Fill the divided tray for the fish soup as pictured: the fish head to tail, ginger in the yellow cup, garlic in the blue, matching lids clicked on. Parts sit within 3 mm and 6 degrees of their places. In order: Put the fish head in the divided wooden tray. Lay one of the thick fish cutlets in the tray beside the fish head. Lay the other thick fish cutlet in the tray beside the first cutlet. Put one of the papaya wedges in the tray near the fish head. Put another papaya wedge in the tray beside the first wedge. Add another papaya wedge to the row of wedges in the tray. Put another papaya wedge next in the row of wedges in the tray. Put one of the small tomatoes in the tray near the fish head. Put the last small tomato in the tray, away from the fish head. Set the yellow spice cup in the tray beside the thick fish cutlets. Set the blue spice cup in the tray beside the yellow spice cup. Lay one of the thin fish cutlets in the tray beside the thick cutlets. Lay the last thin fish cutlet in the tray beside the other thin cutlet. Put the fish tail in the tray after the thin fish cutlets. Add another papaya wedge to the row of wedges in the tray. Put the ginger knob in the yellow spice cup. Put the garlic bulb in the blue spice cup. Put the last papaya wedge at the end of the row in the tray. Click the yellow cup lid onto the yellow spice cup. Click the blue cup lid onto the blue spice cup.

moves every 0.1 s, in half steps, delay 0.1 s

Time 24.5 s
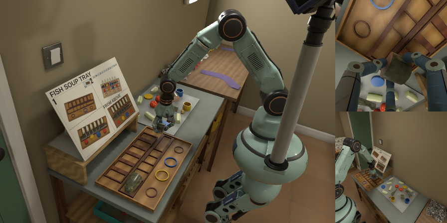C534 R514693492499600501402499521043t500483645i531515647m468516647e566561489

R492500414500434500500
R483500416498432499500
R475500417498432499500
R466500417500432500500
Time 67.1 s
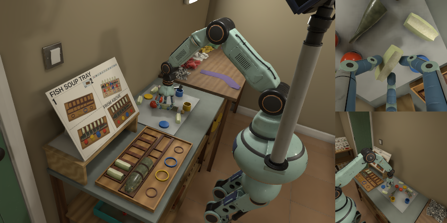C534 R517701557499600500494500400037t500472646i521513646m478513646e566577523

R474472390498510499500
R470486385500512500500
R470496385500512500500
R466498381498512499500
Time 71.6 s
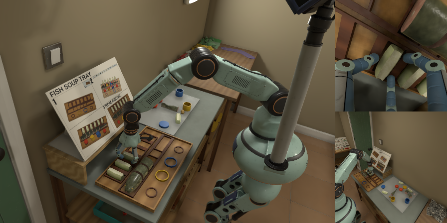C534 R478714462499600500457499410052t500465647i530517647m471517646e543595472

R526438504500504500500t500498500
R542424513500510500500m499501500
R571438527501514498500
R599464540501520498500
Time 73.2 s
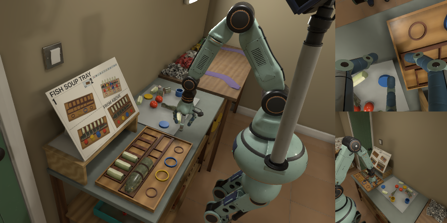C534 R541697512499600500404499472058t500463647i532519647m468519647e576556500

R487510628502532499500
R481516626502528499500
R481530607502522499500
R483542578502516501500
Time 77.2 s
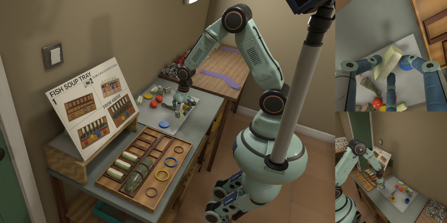C534 R537696531500600501401500484038t500471647i522513645m478513645e576559510

R468498378498450499500
R449500385498448499500
R431502394498446499500
R416502404498446499500
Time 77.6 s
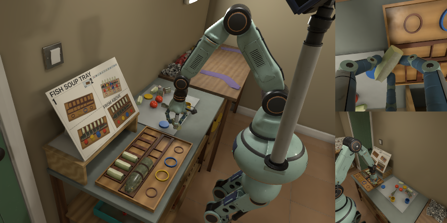C534 R528695505499600501414500448038t500471646i523513646m478513646e573557497

R404502415498450501500
R397502426498456501500
R392506435498460501500
R390512440498464501500
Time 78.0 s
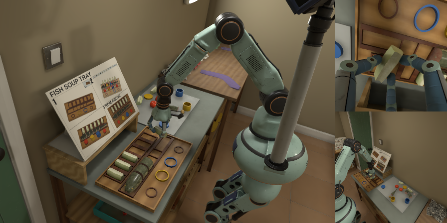C534 R507695487500600501438500421038t500471646i523513646m478513646e564564487

R391522445499470502500
R413540457499478502500
R445562475499486502500
R472566490499492502500
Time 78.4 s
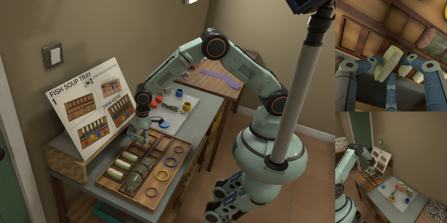C534 R487702476500600500456500410038t500471646i523513646m478513646e552578481

R487552500
R495532503
hold
hold
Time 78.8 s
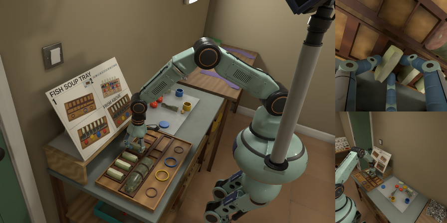C534 R484712476499600500458500409038t500471646i523513646m478513646e546588480

hold
R500502500
R500506500
R500508500
R500510500
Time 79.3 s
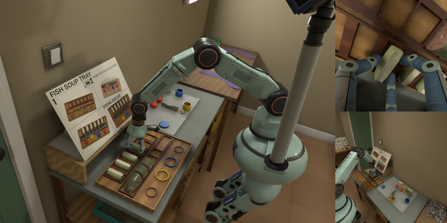C534 R484712476499600500458499409038t500471646i523513646m478513646e546588480

R500510500
R500508500
R500506500
R500504500
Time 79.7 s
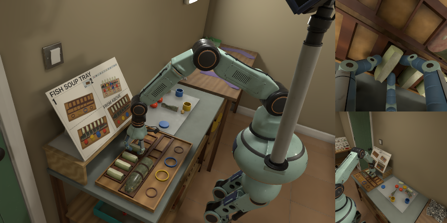C534 R484714476499600500458499409038t500471646i523513646m478513646e545590480

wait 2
Rt500506498i500496499m501496499
Rt500502500i500499500m500499500
Rt500499500i501501500m499501500
Rt500497500i503502500m497502500
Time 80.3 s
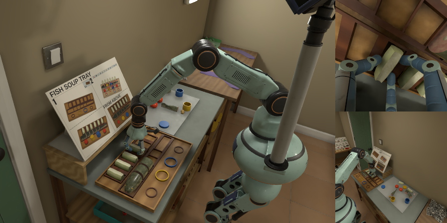C534 R484715476499600500458499409038t500471647i523513646m478513646e545590480

Rt500495500i505502500m495502500
Rt500495500i506503501m493503501
hold
hold
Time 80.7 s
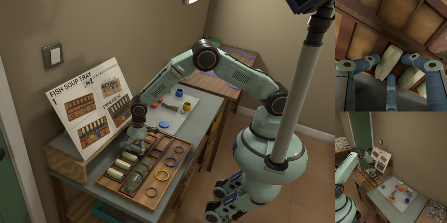C534 R484715476499600500458499409048t500466647i527515646m474515646e545590480

Ri502501500
hold
hold
R507482496t500498500i503502500m497502500
R516460494
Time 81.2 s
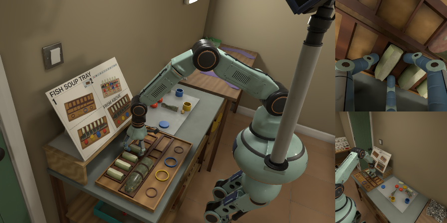C534 R484715476499600500458499409054t500465647i530517646m470517647e545590480

R523434507500502500500t500498500
R529420528500504500500
R546436562500508500500
R564466588501512498500
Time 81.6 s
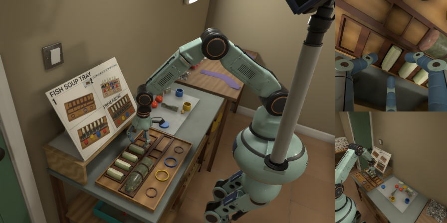C534 R490700479498600500456499410059t500463647i533519646m467519647e552578481

R569484604499516498500
R566492609501520498500
R558498615501522498500
R550500619501520498500
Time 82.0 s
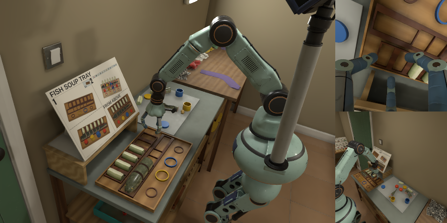C534 R503697499499600500446499416059t500463647i533519646m467519647e560569493

R534500623500520500500
R521500625502522501500
R507502629502522499500
R495502630501518498500
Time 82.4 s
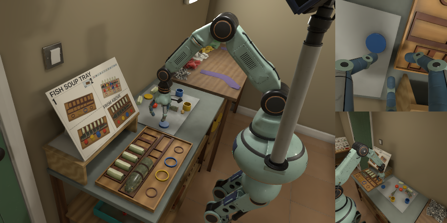C534 R511697529499600500432499427059t500463647i533519646m467519647e564568506

R485502627501516498500
R477502627502516501500
R471506625502516501500
R468512620502512501500
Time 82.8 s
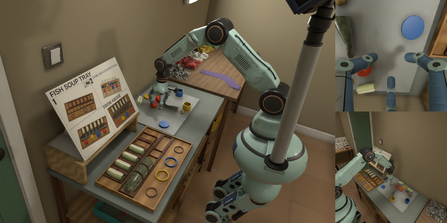C534 R507697558499600499423499436059t500463647i533519646m467519647e564577520

R469522605502510501500
R475530584502508501500
R485532552
R491528522502502501500
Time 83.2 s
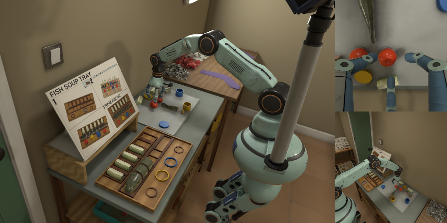C534 R502702579500600499419499442059t500463647i533519646m467519647e561594532

R496516505
hold
hold
hold
